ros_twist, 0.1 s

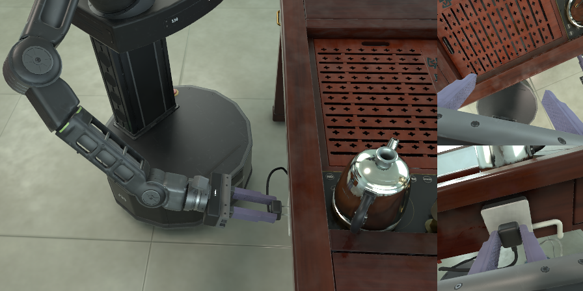R 623 -248 671, 75 60 -25, 62 -78 -1, 33. L 526 90 1060, 0 0 -100, 0 -100 0, 110. Camera 914 -696 1507, -46 46 -76, 74 67 -3

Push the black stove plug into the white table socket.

right_twist: {linear: {x: 0.008, y: 0.009, z: -0.001}, angular: {x: 0.00, y: 0.00, z: 0.00}}
right_gripper: {position: 0.021}
left_twist: {linear: {x: 0.000, y: 0.000, z: 0.000}, angular: {x: 0.00, y: 0.00, z: 0.00}}
left_gripper: {position: 0.110}
